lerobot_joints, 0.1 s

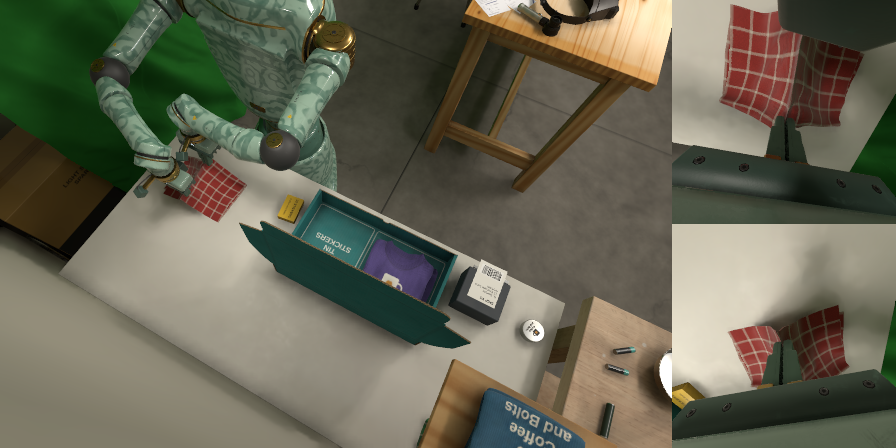R joints 87 10 -83 77 116 -114 -75, 520 -19 861, -6 -1 -100, -2 -100 1, 2. L joints 95 9 -98 105 110 -99 128, 403 -23 861, 5 0 -100, 0 -100 0, 2. Torso joints 266. Base. Camera 792 599 1864, -36 -17 -92, -46 89 2
{"right_j1.pos": 86.8, "right_j2.pos": 10.3, "right_j3.pos": -83.4, "right_j4.pos": 77.4, "right_j5.pos": 116.1, "right_j6.pos": -113.6, "right_j7.pos": -75.5, "right_grip.pos": 2, "left_j1.pos": 95.5, "left_j2.pos": 9.3, "left_j3.pos": -98.5, "left_j4.pos": 105.4, "left_j5.pos": 110.2, "left_j6.pos": -99.4, "left_j7.pos": 127.7, "left_grip.pos": 2, "t1.pos": 265.5, "forward.pos": 0.0, "left.pos": 0.0, "turn_left.pos": 0.0}

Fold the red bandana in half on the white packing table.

{"right_j1.pos": 87.9, "right_j2.pos": 10.4, "right_j3.pos": -83.3, "right_j4.pos": 77.6, "right_j5.pos": 117.5, "right_j6.pos": -114.4, "right_j7.pos": -74.9, "right_grip.pos": 0, "left_j1.pos": 96.8, "left_j2.pos": 9.3, "left_j3.pos": -98.1, "left_j4.pos": 105.7, "left_j5.pos": 111.9, "left_j6.pos": -99.8, "left_j7.pos": 127.9, "left_grip.pos": 4, "t1.pos": 265.5, "forward.pos": 0.0, "left.pos": 0.0, "turn_left.pos": 0.0}
